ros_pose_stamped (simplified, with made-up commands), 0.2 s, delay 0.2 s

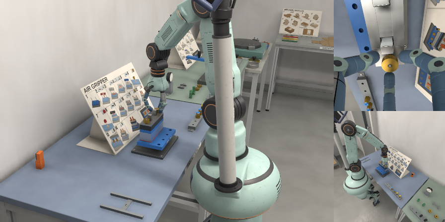R 282 -144 149, -1 0 -100, 81 -59 -1, 33, tips 0 -25 146, 22 12 146, -21 12 146. Base. Camera -218 1173 768, 30 -86 -41, -94 -34 3
pose: {position: {x: 0.2825, y: -0.1435, z: 0.1493}, orientation: {x: -0.893, y: -0.451, z: 0.002, w: 0.002}}
gripper: {position: 0.0334}
thumb: {thumb_x: 0.0000, thumb_y: -0.0246, thumb_z: 0.1459}
index: {index_x: 0.0215, index_y: 0.0120, index_z: 0.1463}
middle: {middle_x: -0.0214, middle_y: 0.0125, middle_z: 0.1463}
base: {forward: 0.0000, left: 0.0000, turn_left: 0.000}

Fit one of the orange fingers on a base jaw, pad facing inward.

pose: {position: {x: 0.2848, y: -0.1420, z: 0.1825}, orientation: {x: -0.890, y: -0.457, z: 0.002, w: 0.002}}
gripper: {position: 0.0417}
thumb: {thumb_x: 0.0000, thumb_y: -0.0286, thumb_z: 0.1459}
index: {index_x: 0.0255, index_y: 0.0150, index_z: 0.1463}
middle: {middle_x: -0.0254, middle_y: 0.0145, middle_z: 0.1463}
